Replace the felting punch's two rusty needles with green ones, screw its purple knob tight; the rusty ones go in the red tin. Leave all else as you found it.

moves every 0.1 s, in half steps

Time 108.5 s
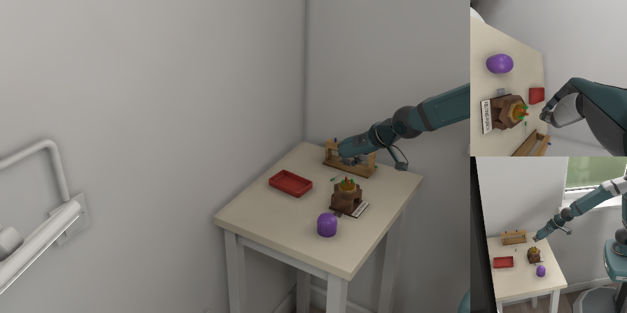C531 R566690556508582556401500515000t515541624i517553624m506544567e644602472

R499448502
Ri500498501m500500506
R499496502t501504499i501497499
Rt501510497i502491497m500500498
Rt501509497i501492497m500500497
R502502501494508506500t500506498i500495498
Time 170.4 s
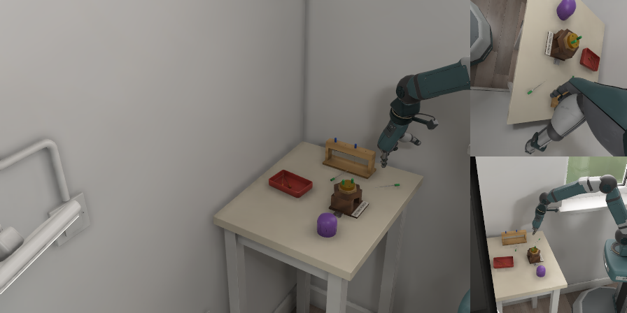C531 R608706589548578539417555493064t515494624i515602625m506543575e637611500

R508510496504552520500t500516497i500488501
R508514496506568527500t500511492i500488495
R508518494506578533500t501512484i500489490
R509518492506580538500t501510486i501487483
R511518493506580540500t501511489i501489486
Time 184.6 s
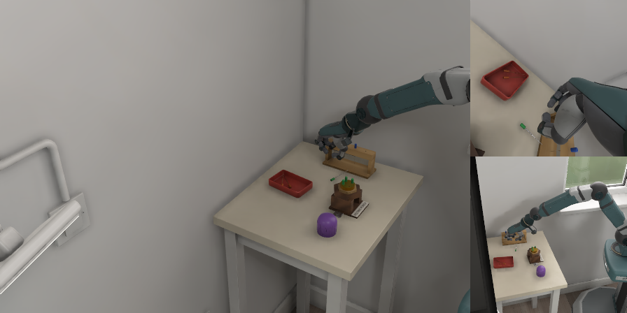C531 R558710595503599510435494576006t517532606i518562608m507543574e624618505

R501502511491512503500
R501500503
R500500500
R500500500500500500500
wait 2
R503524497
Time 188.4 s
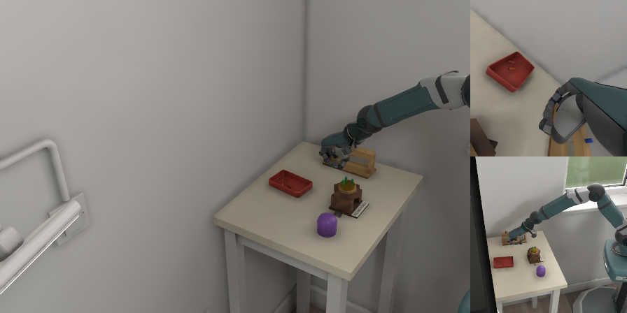C531 R561715594504600509435496576000t518537606i519554608m507544564e623619507

R505396497499490489500
R507400498499486485500
R509410497499482483500
R514436496499474477500
R519464494497466470500
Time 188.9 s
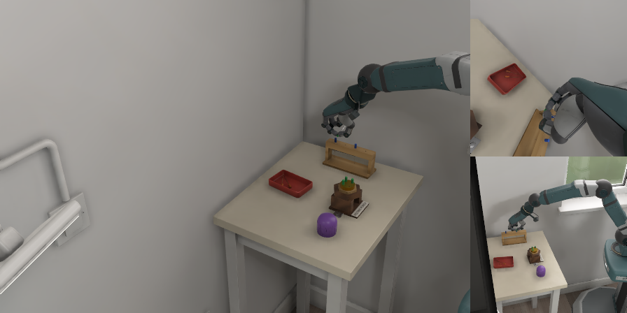C531 R564691593517598510424507565000t518537606i519554608m507545563e627615501

R523488493496452461500
R528498490494440456500
R535502488490428453500
R540504488487420451500
R542504487481416456500
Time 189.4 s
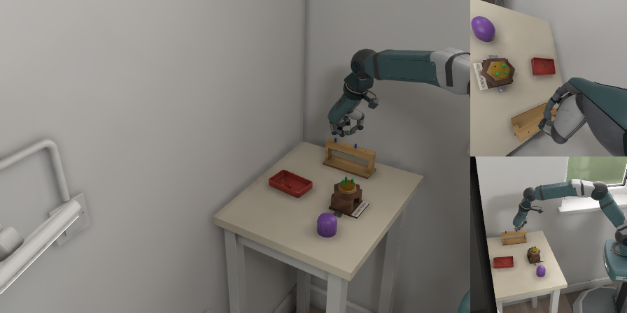C531 R573689590546586523411544512000t518537606i519554608m507545563e624618506

R544502487477412461500
R546502488473412466500
R548502488470412471500
R549502487465410478500
R549502487459412484500
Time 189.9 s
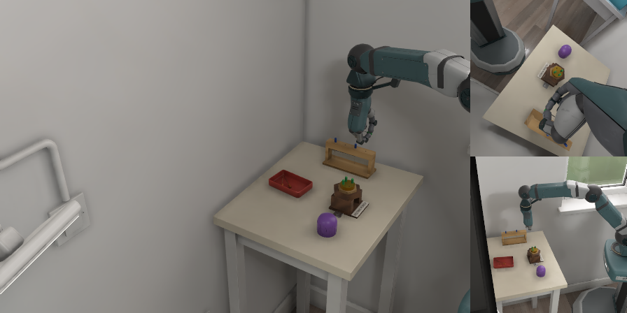C531 R585689587542581541450558436000t518537606i519554608m507545563e622623512

R548500488457416490500
R545500490457424496500
R537502489461438502500
R528508492467454504500
R520530496473464504500
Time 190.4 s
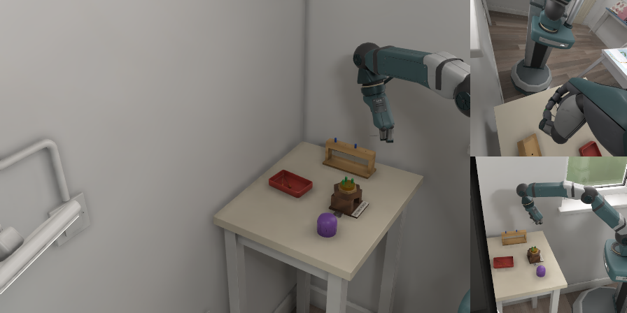C531 R595690584519594530505529405000t518537606i519554608m507545563e623628518

R516556497480472504500
R512580496484482503500
R508596496489488503500
R504604499492490504500
R506602500494490504500
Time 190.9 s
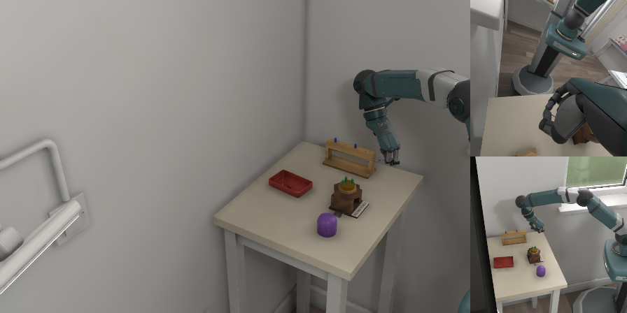C531 R598712583511598519522516404000t518537606i519554608m507545563e622635523

R504588499495494503500
R503572499496496501500
R502552501
R503534499
R501518498
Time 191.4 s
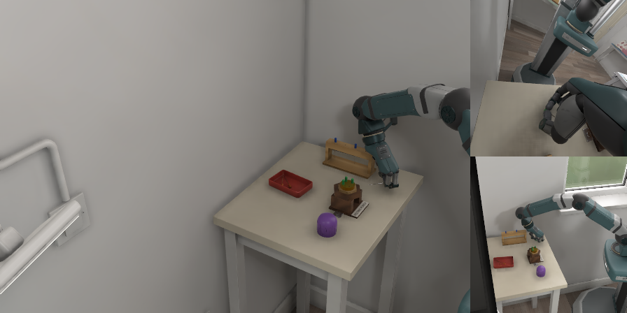C531 R599730583510598516525513404000t518537606i519554608m507545563e620641527

R500506500t500503499
Rt500501500i500499500
Rt500499500i500501500
Rt500497500i500504500
Rt500495501i500505500
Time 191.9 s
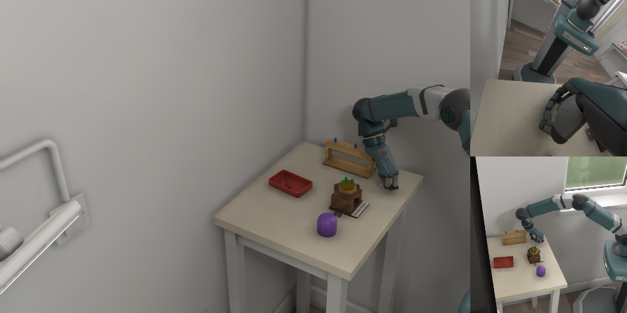C531 R599730583509598516525514404000t518536606i519555608m507545563e620641528

Rt500497500i499506500m500499503
Rt500499500m500499507
Rm500499509
hold
Rm499500505
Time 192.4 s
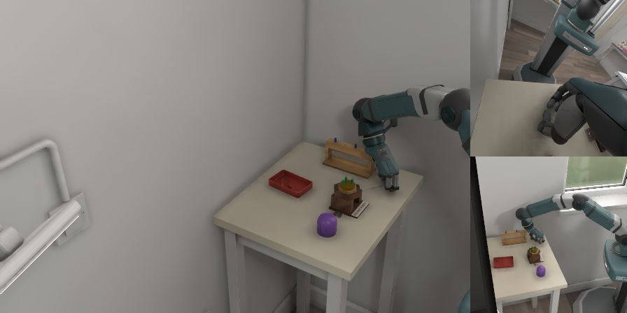C531 R599730583509598516525514404004t518533606i518561608m507543571e620641527

hold
Rt500500501
hold
R500496500m500500501
R499476502504504499500
R499458504509514497500t500498500i499502500
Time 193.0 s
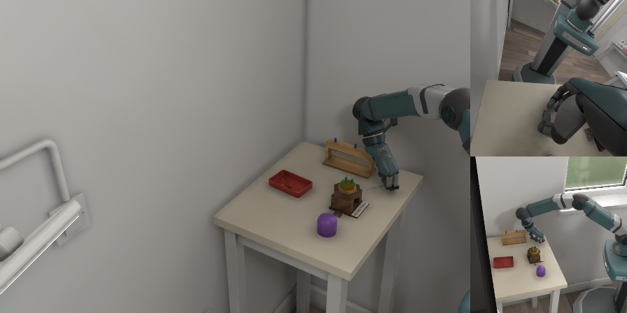C531 R599728583510598517524515404004t518533607i518561608m506543574e621640527

R499464504522532490500
R499482502532552487500
R500490500538566487500
R499492502539572490500
R501492503538576494500
